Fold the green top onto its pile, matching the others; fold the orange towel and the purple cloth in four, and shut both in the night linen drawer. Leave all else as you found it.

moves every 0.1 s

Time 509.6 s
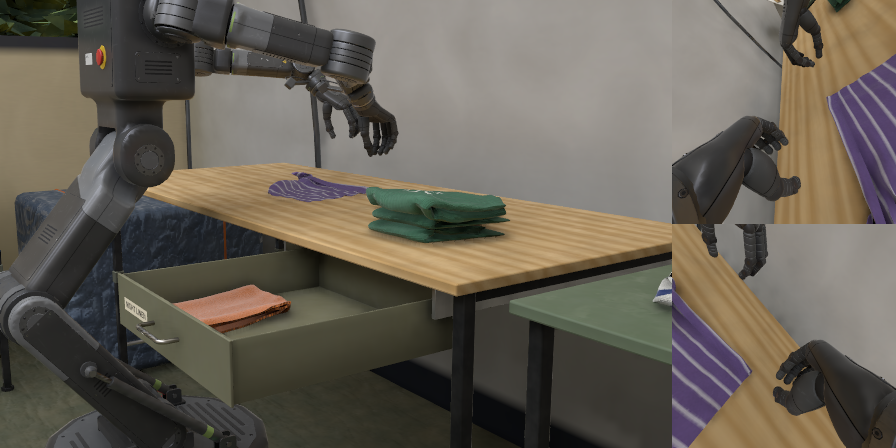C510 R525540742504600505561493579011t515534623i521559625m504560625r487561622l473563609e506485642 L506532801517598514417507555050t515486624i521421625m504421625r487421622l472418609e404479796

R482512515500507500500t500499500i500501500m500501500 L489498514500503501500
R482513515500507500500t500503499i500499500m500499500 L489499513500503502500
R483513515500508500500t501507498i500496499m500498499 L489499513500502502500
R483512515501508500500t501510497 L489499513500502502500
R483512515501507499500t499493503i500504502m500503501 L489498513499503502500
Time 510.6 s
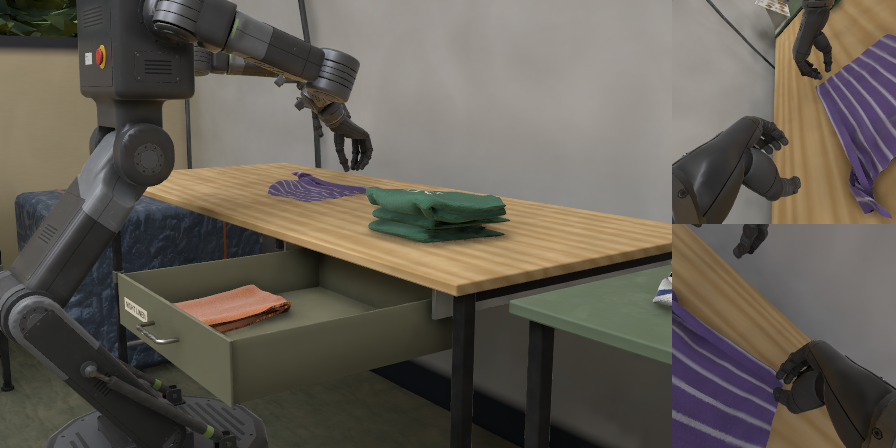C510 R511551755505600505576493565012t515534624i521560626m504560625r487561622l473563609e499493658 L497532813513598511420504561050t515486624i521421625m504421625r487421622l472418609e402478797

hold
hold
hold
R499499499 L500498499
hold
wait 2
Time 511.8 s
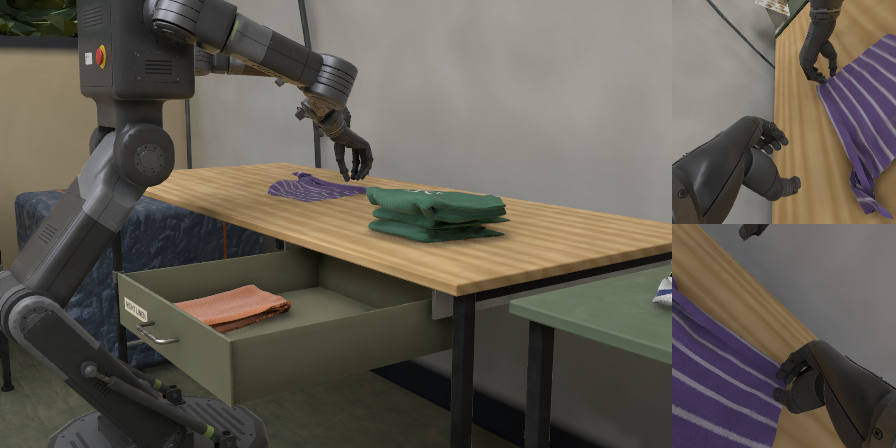C510 R511558754505600504576494565012t515534624i521560626m504560625r487561622l473563609e498497658 L497532813513598511420504560050t515486624i521421625m504421625r487421622l472418609e402478797

R500519496500500501500
R500511497
hold
hold
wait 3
R501498499
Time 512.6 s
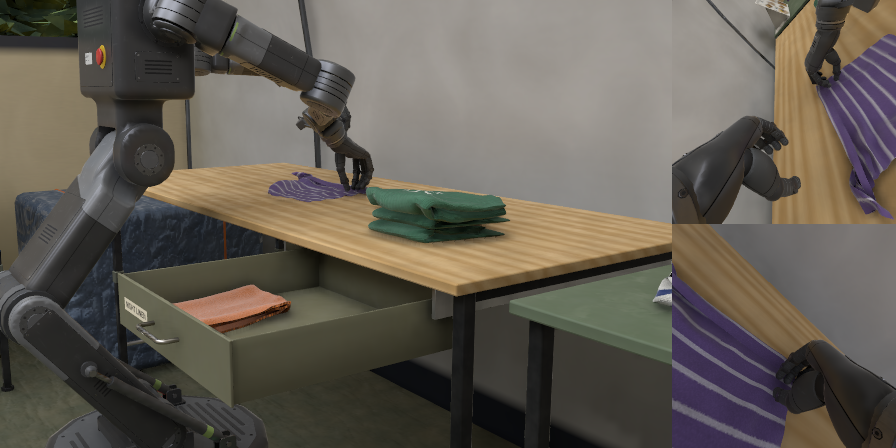C510 R511564754504600504576494565012t515534624i521560626m504560625r487561622l473563609e496500658 L497532813513598511420504560050t515486624i521421625m504421625r487421622l472418609e402478797

hold
hold
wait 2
R500500498
R500501498
hold
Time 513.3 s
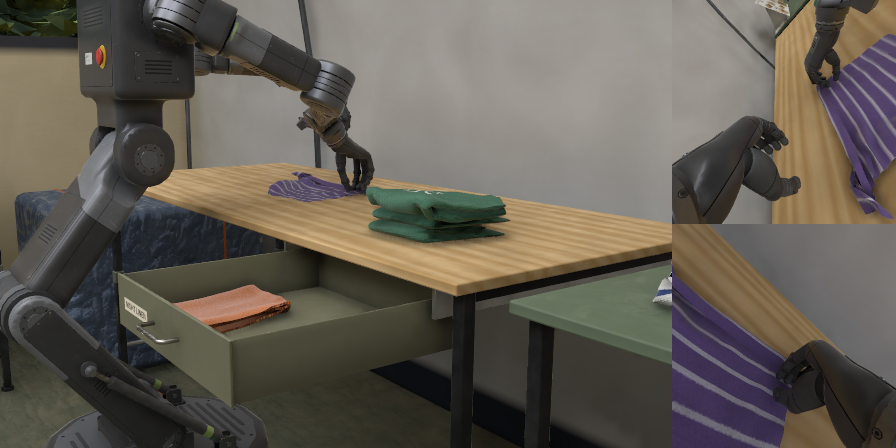C510 R512564753504600504576494565012t515534624i521560626m504560625r487561622l473563609e496500657 L497532813513598511420504560050t515486624i521421625m504421625r487421622l472418609e402478797

R499500499
R499500499
R499501499
R500501499
hold
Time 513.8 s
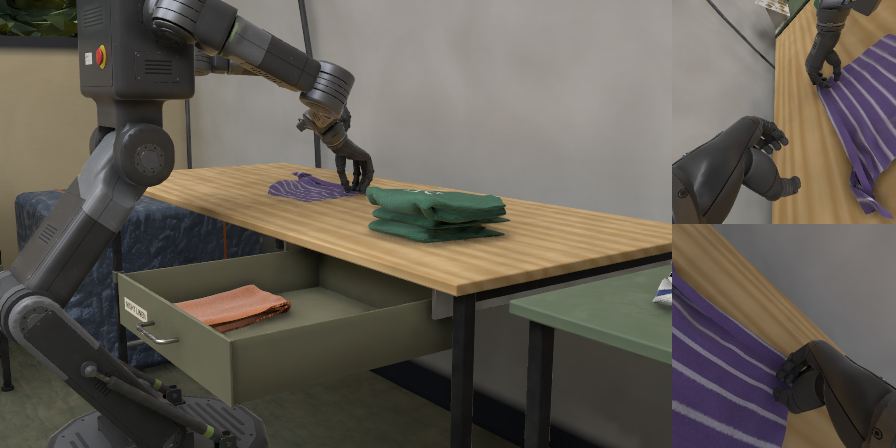C510 R511565753504600504576494565012t515534624i521560626m504560625r487561622l473563609e496500658 L497532813513598511420504560050t515486624i521421625m504421625r487421622l472418609e402478797

R500500499
R500501499
hold
R500500499
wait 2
Rt500494500i500505500m500505500r500504500l500504500
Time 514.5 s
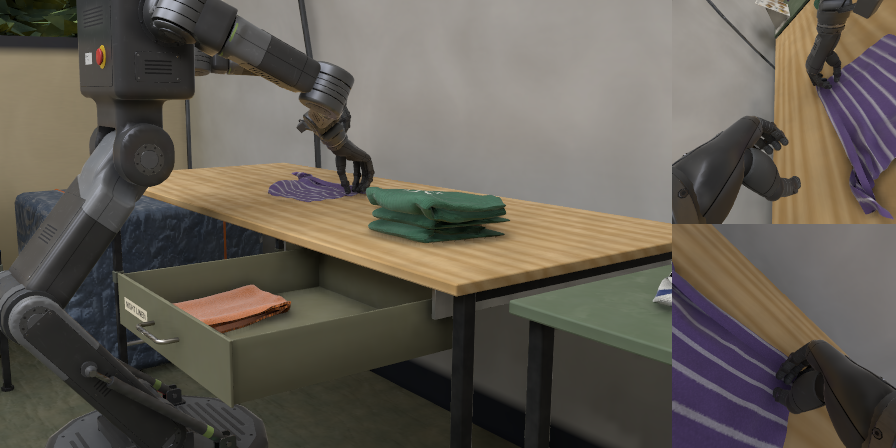C510 R512566754504600504576494565012t515534624i521560626m504560625r487561622l473563609e496501658 L497532813513598511420504560050t515486624i521421625m504421625r487421622l472418609e402478797

R501500500t501487500i500511500m500510501r500510500l500509500
R502500501t501480499i500515500m500515500r501510500l500514500
R502501501t501474499i500517500m500516500r500513500l501513500
R502501501t501471498i500517500m500517500r500514500l500517499
R502501501t500470496i500517499m500517500r500516501l500514499
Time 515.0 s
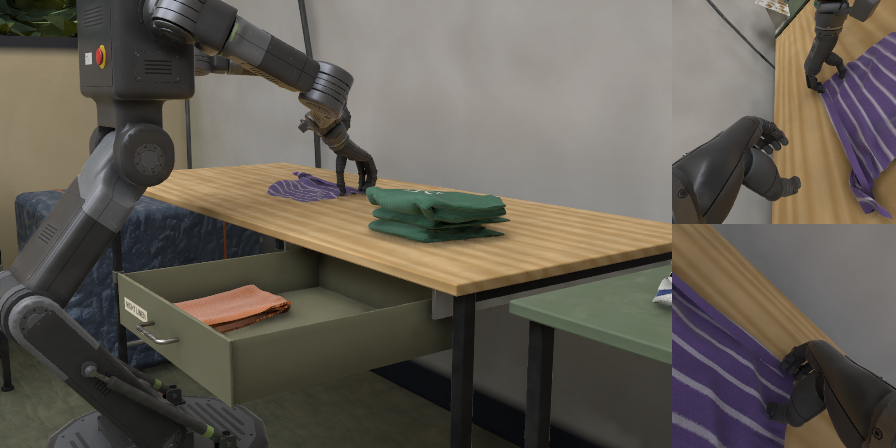C510 R513566754504600504576494565052t516512624i521579626m504579625r488576622l473579610e496500659 L497532813513598511420504560050t515486624i521421625m504421625r487421622l472418609e402478797

R502500500t500470495i500518500m500517500r500518500l500513497
R502499501t502474493i500517499m500517500r500520499l500512495
R502499501t500494500i500512499m500514500r500517499l499512494
R502499501t499507504
R502500501t498512505
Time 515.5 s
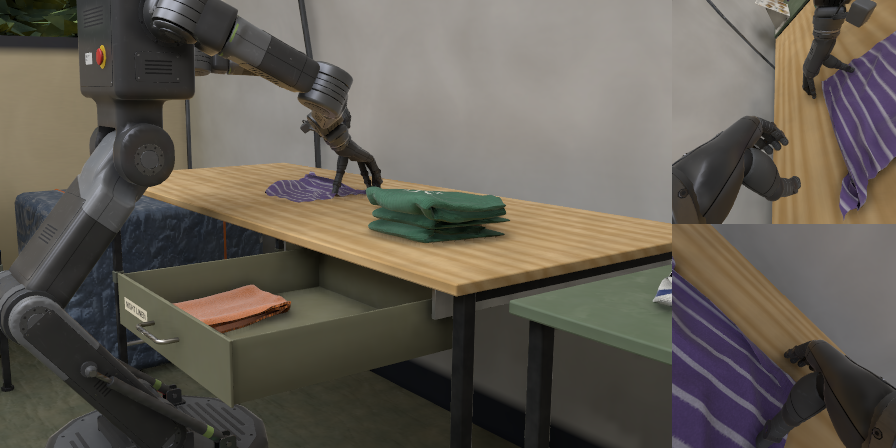C510 R514566756504600503576494565096t516480620i521605625m504606626r487606622l472601604e495501660 L497532813513598511420504560050t515486624i521421625m504421625r487421622l472418609e402478797

R502500501
R503501501t500506502
R503501501l500502499
R503501501t500506502
R503500501t500506502
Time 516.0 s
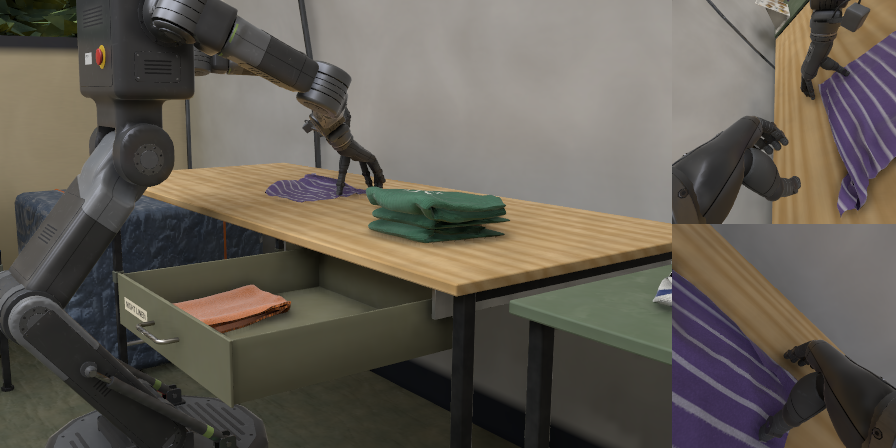C510 R515566757504600503576495565096t515485622i521604625m504607626r488606622l472604603e495500661 L497532813513598511420504560050t515486624i521421625m504421625r487421622l472418609e402478797

R503500501t500506502
R503500501t500506502
R502500501t500506502
R502500501
R502501501
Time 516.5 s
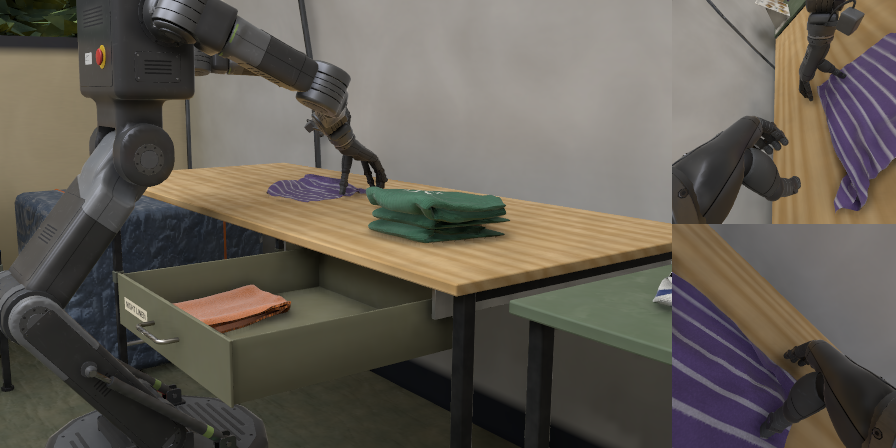C510 R516566758504600503576495565096t514488623i521604625m504607626r488606622l472604602e494500663 L497532813513598511420504560050t515486624i521421625m504421625r487421622l472418609e402478797

R503501500t501504501
R503500500
R503500501
R502500501t501503501
R502500501
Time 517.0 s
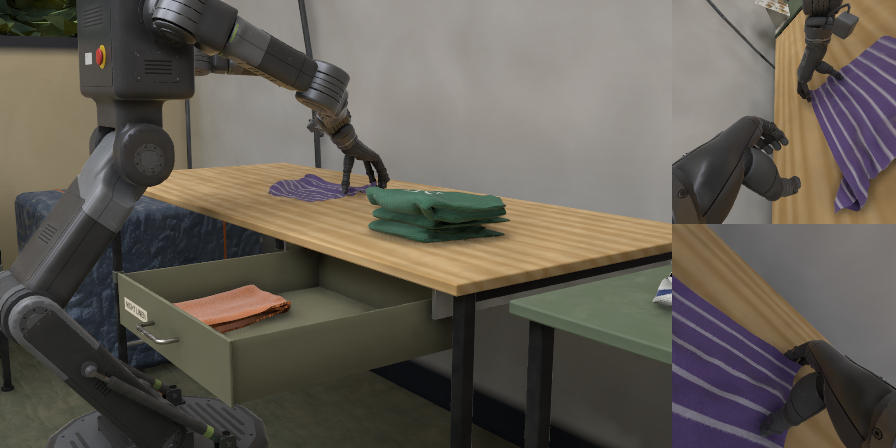C510 R518566759504600503576495565096t515489623i521604625m504607626r488606622l472604602e494500664 L497532813513598511420504560050t515486624i521421625m504421625r487421622l472418609e402478797

R502500501t501502501
R502500501
R502500501
R503500501
R503500501
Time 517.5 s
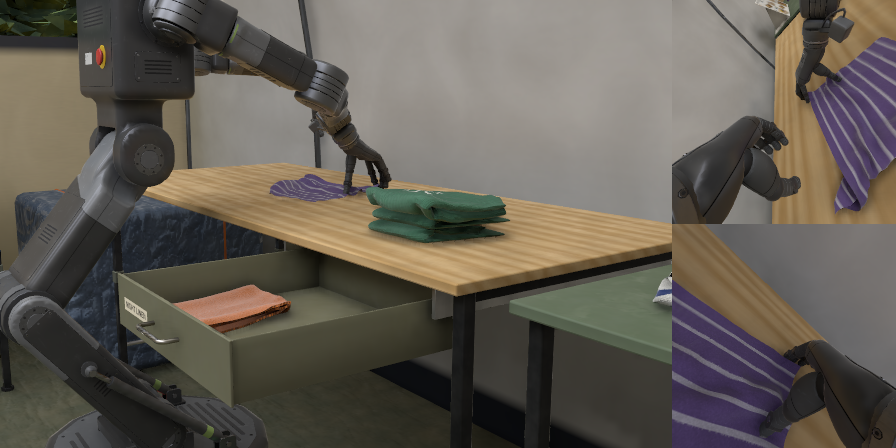C510 R519566760504600503576495565096t515489623i521604625m504607626r488606622l472604602e493499665 L497532813513598511420504560050t515486624i521421625m504421625r487421622l472418609e402478797

R502500501t500502500
R502500501
R503500500t500502501
R502500500
hold
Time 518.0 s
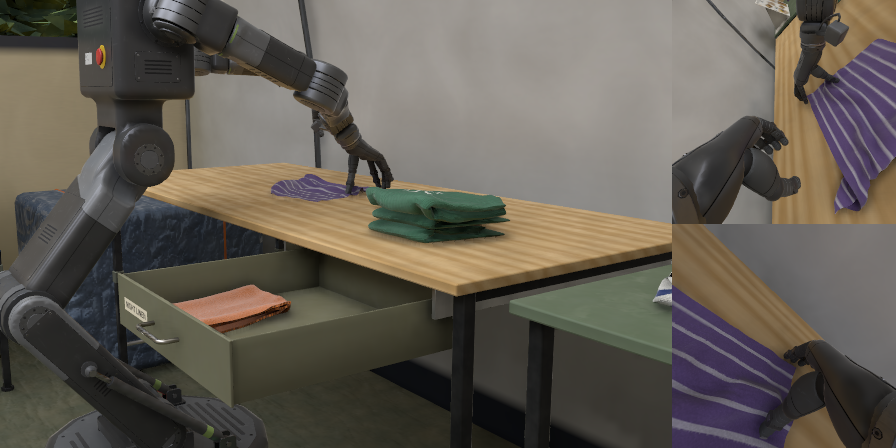C510 R521566761504600503576495565096t515488623i521604625m504607626r488606622l472604602e493499666 L497532813513598511420504560050t515486624i521421625m504421625r487421622l472418609e402478797

hold
hold
hold
R498489498501498499500
R497478497501496499500
R497472497500495500500t500501500
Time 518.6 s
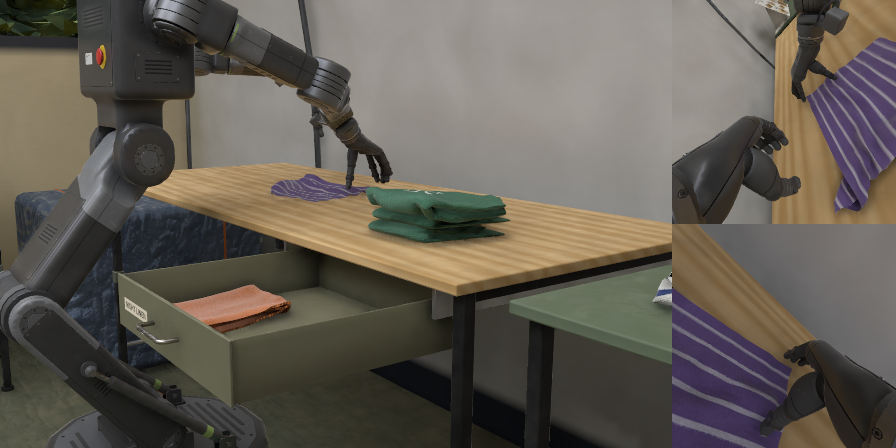C510 R520561761505600504573494568096t515490624i521604625m504607626r488606622l472604602e494498665 L497532813513598511420504560050t515486624i521421625m504421625r487421622l472418609e402478797

R497473496500496500500t500498499
R497482497
R499492498500499500500
hold
hold
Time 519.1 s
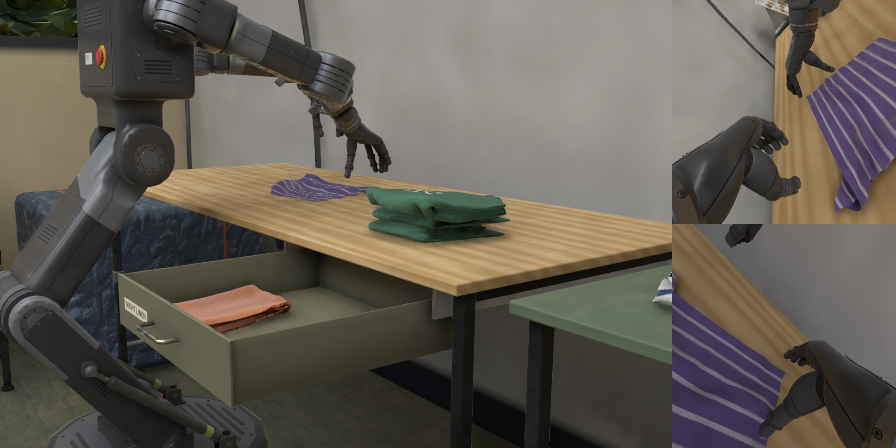C510 R519555760504600504571494570096t515488623i521604625m504607626r488606622l472604602e497495662 L497532813513598511420504560050t515486624i521421625m504421625r487421622l472418609e402478797

hold
R494496495500494500500t500509502i500495501m500494500r500495500l500496502
R489492492500488500500t500515502i500489501m500489500r500489500l500492504
R487490489500485500500t500514501i500491500m500489500r500489500l500493504
R486491490500484501500i500494498m500489499r500489500l500495502e509491485
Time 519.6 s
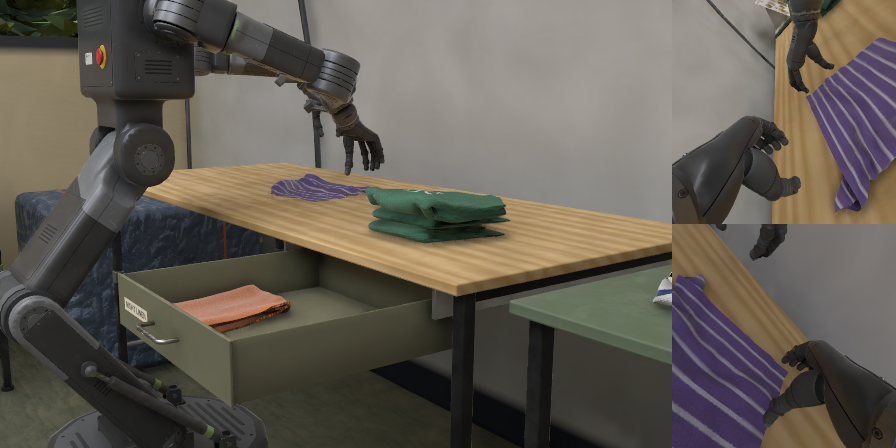C510 R515552757504600504559494581077t515502625i521592626m504595626r488595622l472597606e499494658 L497532813513598511420504560050t515486624i521421625m504421625r487421622l472418609e402478797

R486491490500484501500t500504500i500493499m500489500r500489500l501493503
R487490490500485500500t499500498i500489500m500488500r500489500l501490502
R487491490499485500500t499501498i500494500m500490500r500490500l500491501
R486491490499485501500t500507500i500495500m500495500r500495500l500495500
R486490490499484501500t500504500m500499500r500497500l500497500
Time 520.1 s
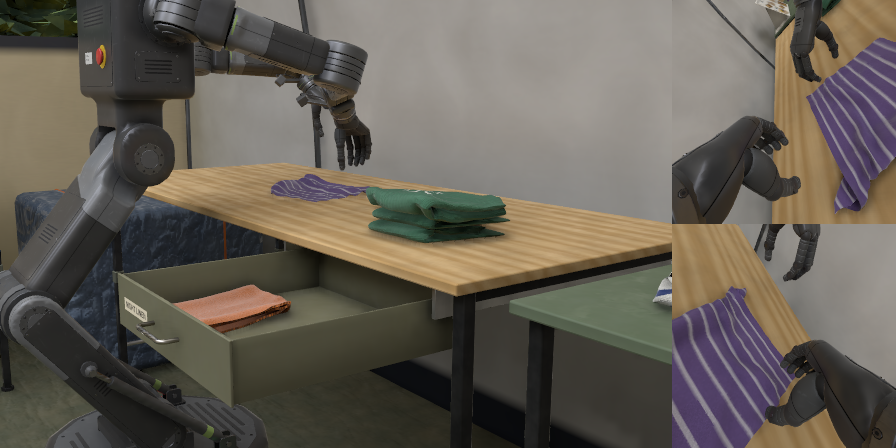C510 R508548753502600504534496594058t515508625i521582625m504581625r488581622l473584609e503490650 L497532813513598511420504560050t515486624i521421625m504421625r487421622l472418609e402478797

R486490491500484501500t501517499i500489499m500495499l500498500
R487491490500485501500t500502500i500498500m500499500
R486492490500485500500t500502500i500499500m500499500
R485495490499485500500i500504500m500501500
R485498490499484500500i500502500
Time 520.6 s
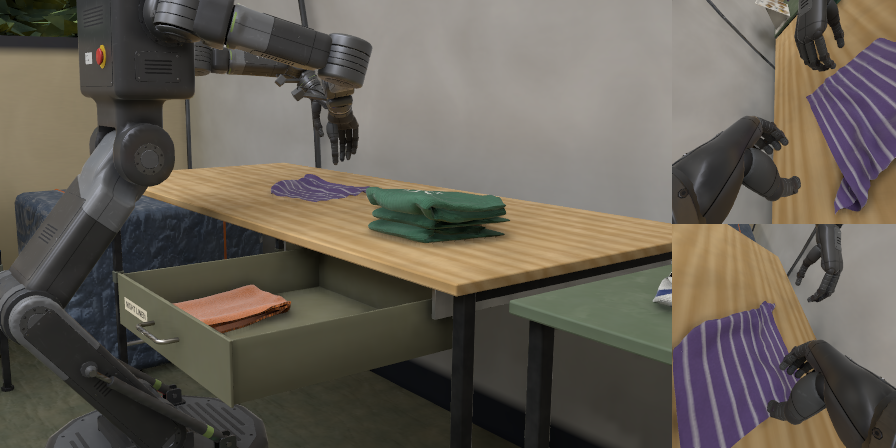C510 R502545749501600504510496599049t515514625i521578625m504579625r488580622l473582609e505486645 L497532813513598511420504560050t515486624i521421625m504421625r487421622l472418609e402478797

R485501489499484500500e502496495
R484501489500484500500e502496495
R484501490500484500500
R484501489499484500500
R484501489499484500500
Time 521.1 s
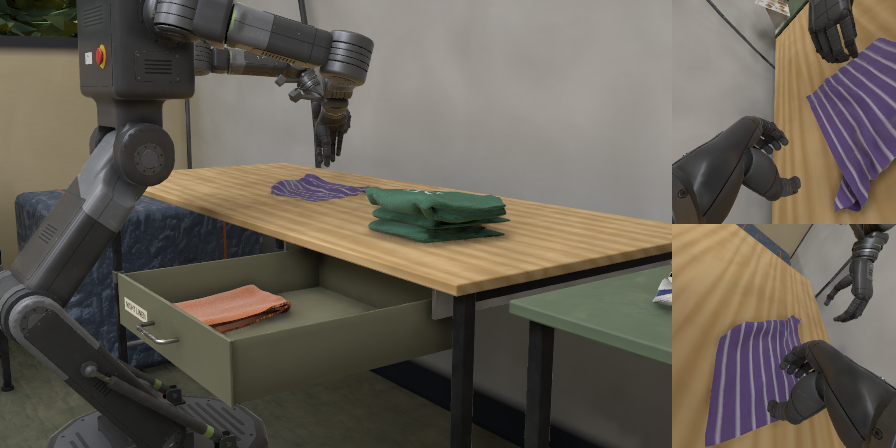C510 R493546743500600502478498598050t515514625i521579625m504579625r488580622l473582609e506485642 L497532813513598511420504560050t515486624i521421625m504421625r487421622l472418609e402478797

R484500490499484500500
R484500490499484500500
R484501489499484500500
R485501489499485500500
R485501489499484500500
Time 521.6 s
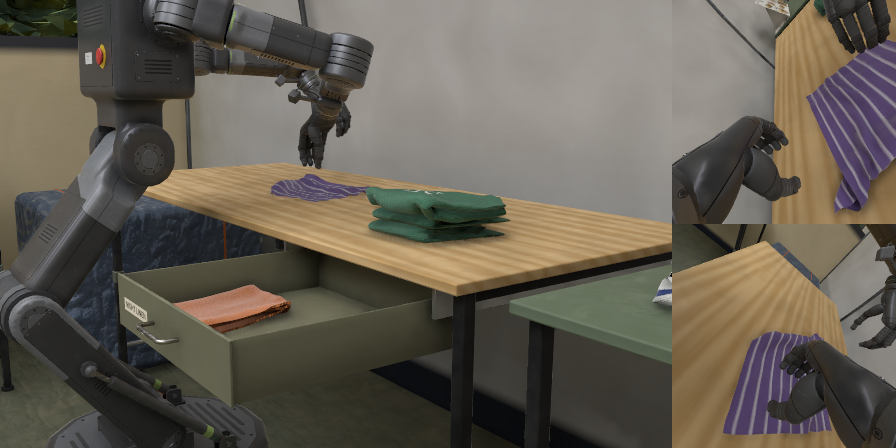C510 R485547738500600501452499588050t515514625i521579625m504579625r488580622l473582609e506487641 L497532813513598511420504560050t515486624i521421625m504421625r487421622l472418609e402478797

R484500490500484500500
R485501491500485500500
R490500494499491500500
R496500497
hold
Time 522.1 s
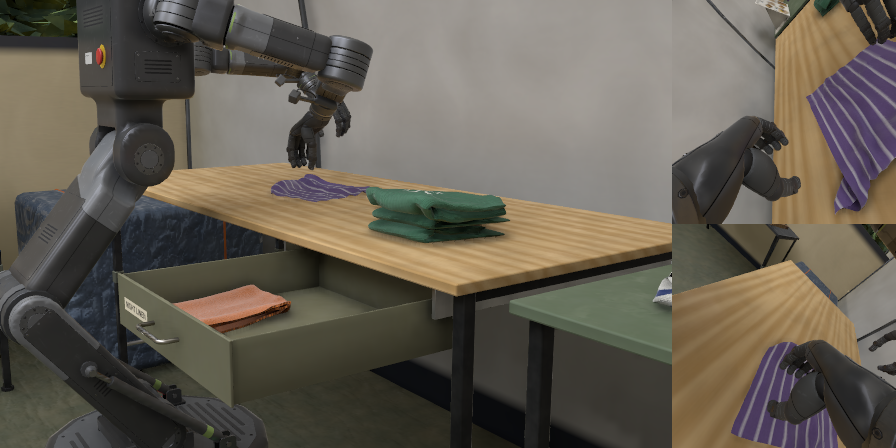C510 R480547735500600500438500578050t515514625i521579625m504579625r488580622l473582609e505488642 L497532813513598511420504560050t515486624i521421625m504421625r487421622l472418609e402478797

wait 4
R499499499
hold
hold
B502496500
B506484499
B511471498
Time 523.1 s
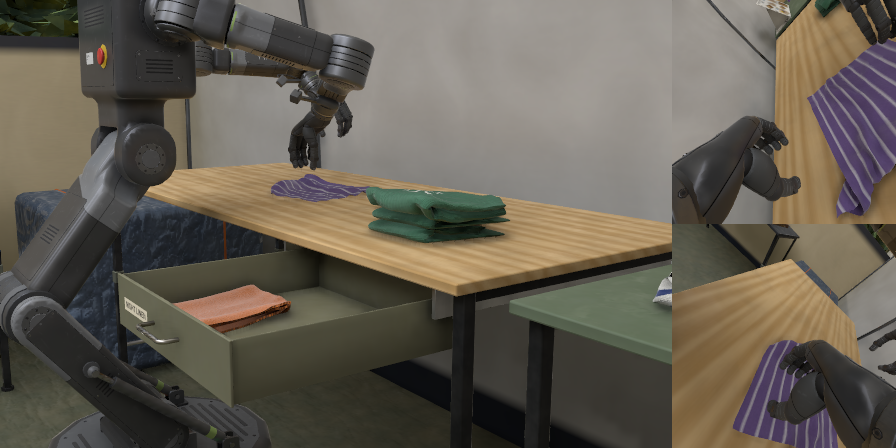C510 R481547735501600500438501578050t515514625i521579625m504579625r488580622l473582609e507488640 L499532813514598511420504560050t515486624i521421625m504421625r487421622l472418609e405478795

B514464497
B512469497
B507482498
hold
R491497506500499499500
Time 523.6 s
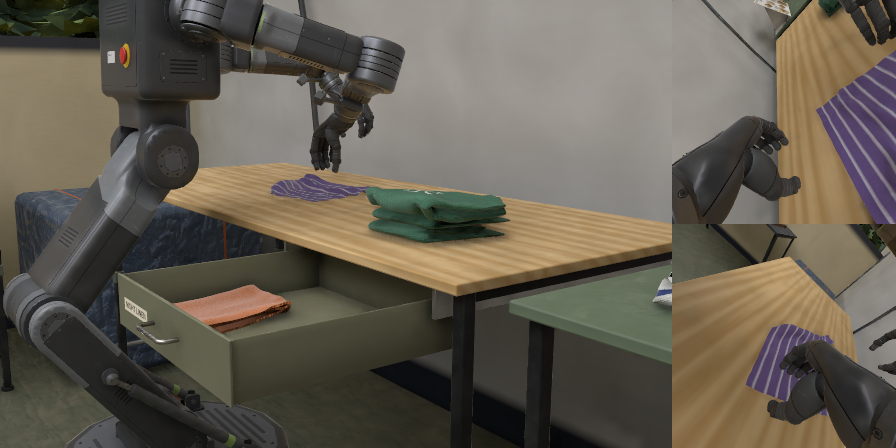C510 R494548725500600500439500579050t515514625i521579625m504579625r488580622l473582609e518488632 L512532802513598512421503561050t515486624i521421625m504421625r487421622l472418609e416478788

hold
hold
hold
R503500496
hold
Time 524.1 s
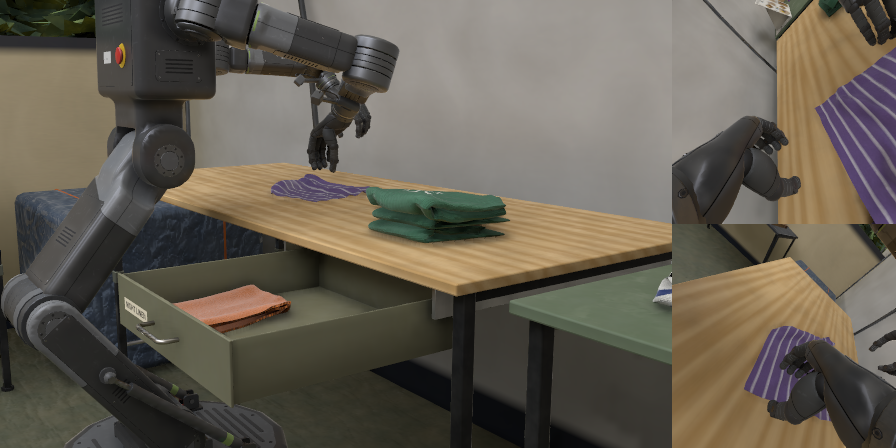C510 R494548725500600501438499579050t515514625i521579625m504579625r488580622l473582609e517488632 L512532803513598511421503561050t515486624i521421625m504421625r487421622l472418609e416478788

hold
hold
hold
hold
L503498495500501498500
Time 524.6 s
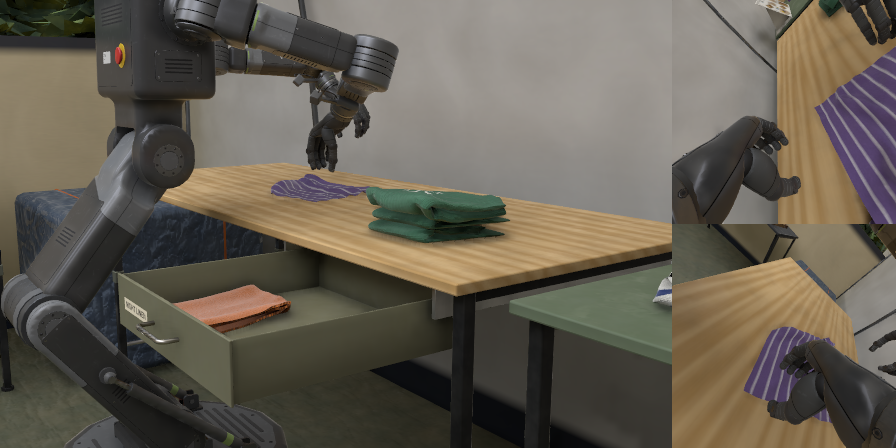C510 R493548726500600500438500579050t515514625i521579625m504579625r488580622l473582609e517488632 L511532804513598511421504561050t515486624i521421625m504421625r487421622l472418609e416478788

L509497489498502495500
L515496482497503492500
L521494475495503488500
L527490469494504483500
L530487465492503479500
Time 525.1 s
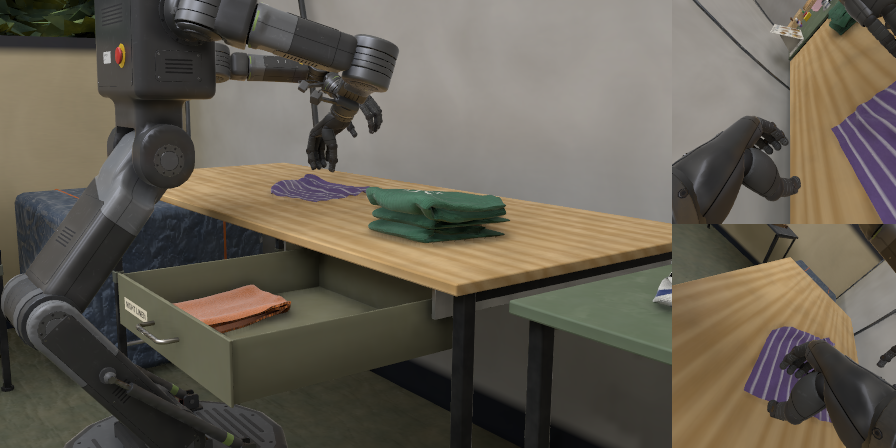C510 R493548726500600500438500579050t515514625i521579625m504579625r488580622l473582609e517488632 L521530794531595504426521564050t515486624i521421625m504421625r487421622l472418609e417483786

L533481461491502476500
L534476462490499474500e503523490
L533471466488495472500e503526488
L531467472486491471500e502530485
L525466484486486473500e500533483
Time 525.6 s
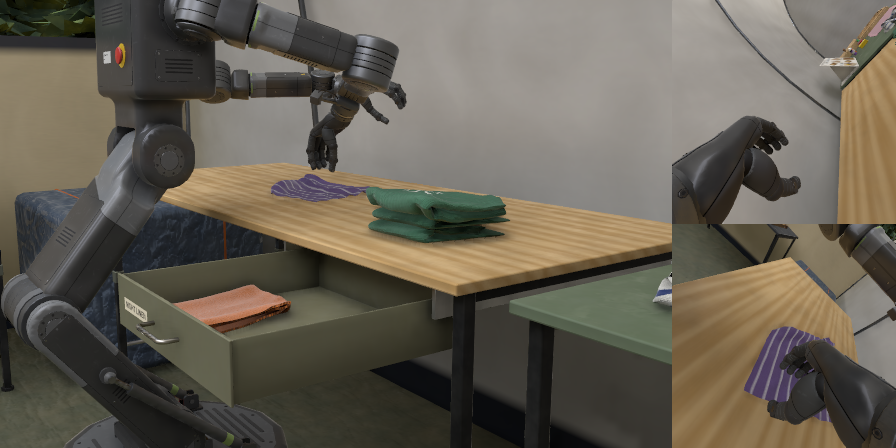C510 R493548726500600501438500579050t515514625i521579625m504579625r488580622l473582609e517488632 L541515775574566491446568550050t515486624i521421625m504421625r487421622l472418609e418496781

L519468497484481475500e498535481
L511475511483476480500e496535480
L504486523484473486500e495533478
L499500529485472495500e496528479
L498514529488475503500e499521483
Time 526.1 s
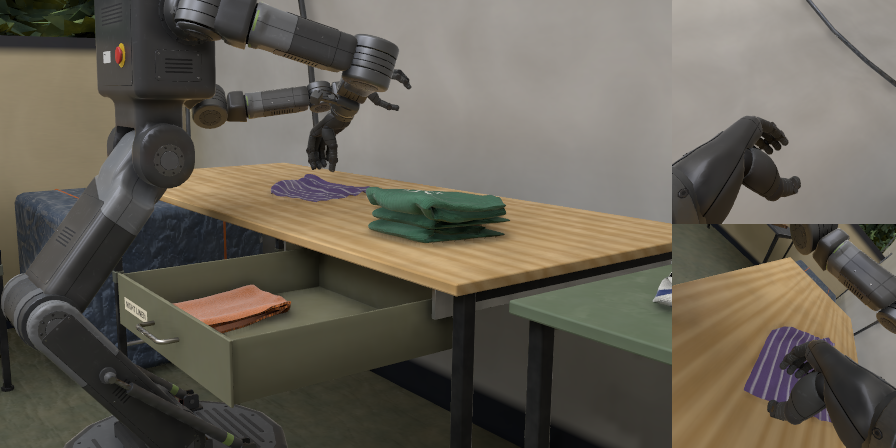C510 R493548726500600501438500579050t515514625i521579625m504579625r488580622l473582609e517488632 L546507785587547513452588505050t515486624i521421625m504421625r487421622l472418609e416511771

L499525522491480510500e503513487
L501530512495487515500e506505492
L503533501498493520500e509497496
L503534493501498523500e511491500
L502532488503503524500e512487503
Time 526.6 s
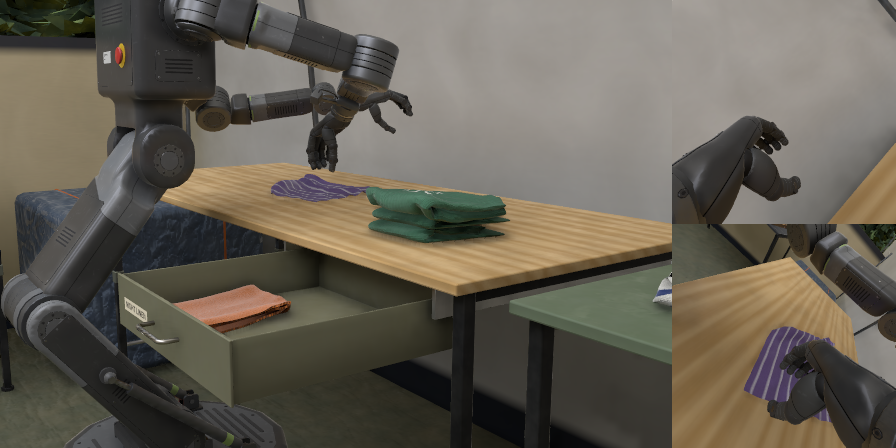C510 R493548726500600501438500579050t515514625i521579625m504579625r488580622l473582609e517488632 L546525788566572523428569492050t515486624i521421625m504421625r487421622l472418609e419513768

L500531485504507524500e513484505
L497529483505510525500e513482505
L493524482505513524500e513480506
L490521481505515522500e512480506
L487518480504517521500
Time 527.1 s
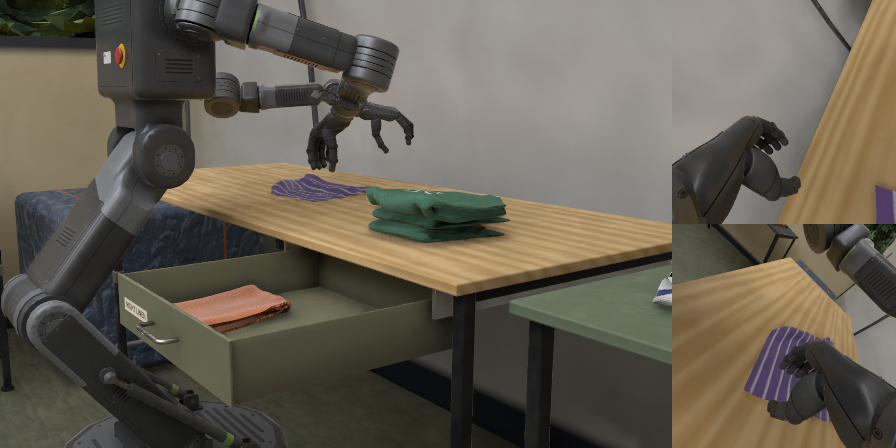C510 R493548726500600501438500579050t515514625i521579625m504579625r488580622l473582609e517488632 L543540779535592519407533514050t515486624i521421625m504421625r487421622l472418609e425505771

L485515480503519519500
L484510481502520517500e510482503
L483507482501520515500e509482503
L483502483501519513500e508482503
L484500485500518510500e507485502
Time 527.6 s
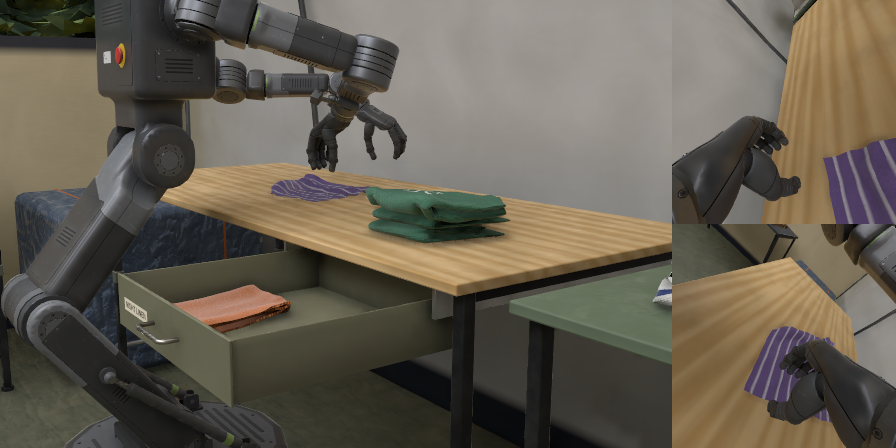C510 R493548726500600501438500579050t515514625i521579625m504579625r488580622l473582609e517488632 L535545771516598515410508544050t515486624i521421625m504421625r487421622l472418609e429496773

L485497486499518508500e507486502
L486496488498516507500e507488501
L488495490498514506500e506489500
L490494491497512504500e505490500
L492494492498510503500e504492499
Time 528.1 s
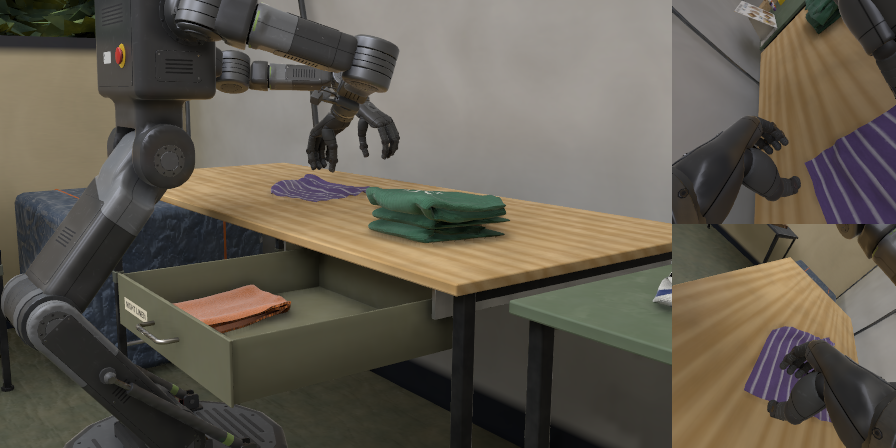C510 R493548726500600501438500579050t515514625i521579625m504579625r488580622l473582609e517488632 L528543764507599508427500568050t515486624i521421625m504421625r487421622l472418609e432489774

L493495494498508502500e503494499
L495496495499506501500e503496499
L496497498499504500500e502497500
hold
hold
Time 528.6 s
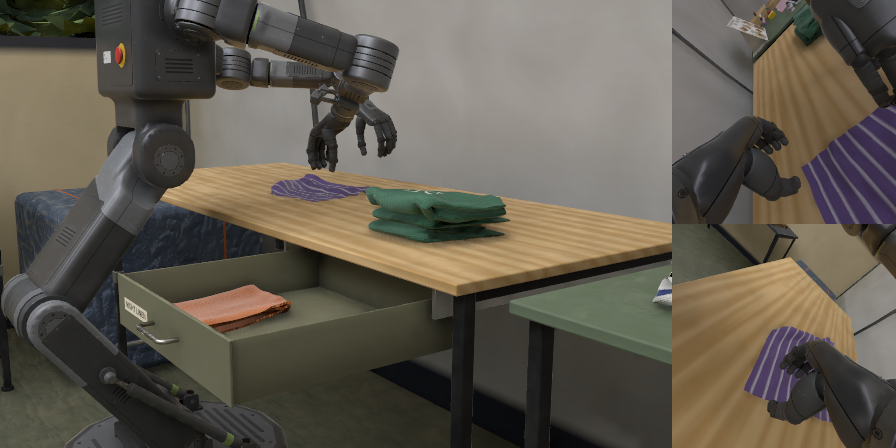C510 R493548726500600501438500579050t515514625i521579625m504579625r488580622l473582609e517488632 L526542763507600506432500574050t515486624i521421625m504421625r487421622l472418609e432487774

L499499499
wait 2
R497505501500499500500t500504500i500496500m500497500r500496500l500496500 L499507501500499501500t500496500i500504500m500504500r500504500l500505500
R496511502500498500500t500505500i500495500m500496500r500495500l500495500 L498516502499499501500t500495500i500505500m500505500r500505500l500506500
R495515503500497500500t500505500i500495500m500496500r500495500l500495500 L498521502499499501500t500495500i500505500m500505500r500505500l500506500
R495515504500497500500t500505500i500495500m500496501r500495500l500495500 L498520503499498501500t500495500i500505500m500505500r500504500l500504500
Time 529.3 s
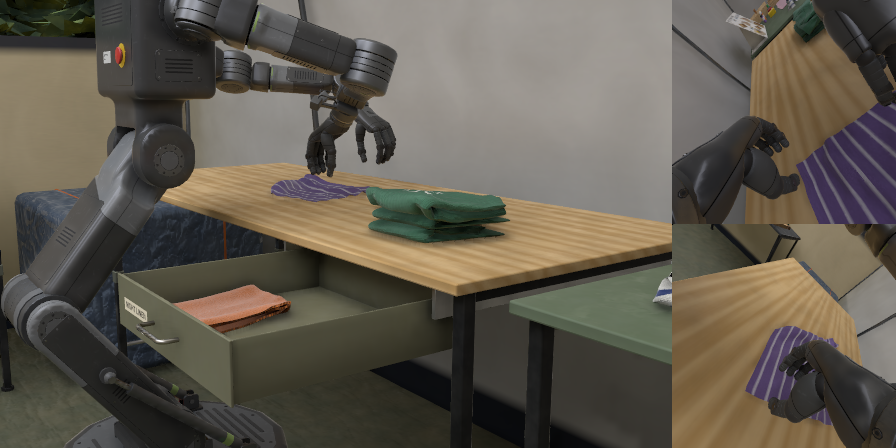C510 R492552727500600500436500577042t515519625i521575625m504575625r488575622l473577609e516491634 L526548764505600505431500573041t515482625i521425625m504425625r487425622l473424609e433490773

R494515503500497500500t500503499i500498500m500499500l500497500 L498519503t500499500i500501500m500501500r500503500
R494515503500497500500t501515497i500492499m500496499 L498519503499498501500t500491498i500505499m500503499
R495514503500497500500t500503500i500498500m500499500 L498519502t500498500i500501500m500501500
R494514503500496500500t500510498i500494499m500496500 L498520502499499501500t500494499i500503500m500502500
R495514503500496499500t499493501i500503500m500500501 L498519503499498501500t500503501i500499501m500500501
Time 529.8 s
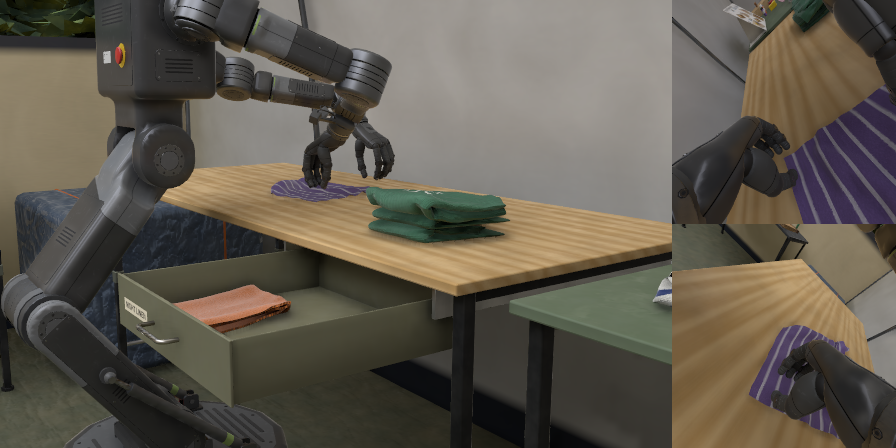C510 R490560728499600500432500573026t516529623i521568625m504571625r488572622l473574609e514495637 L525559765503600503429500571031t515475624i521430625m504429625r488428622l473426609e435494768

R495514503 L499518502i500499500
R497508502500499500500i500504501m500501500 L498511502500499501500
L499503500t500501500
Lm500500499
hold
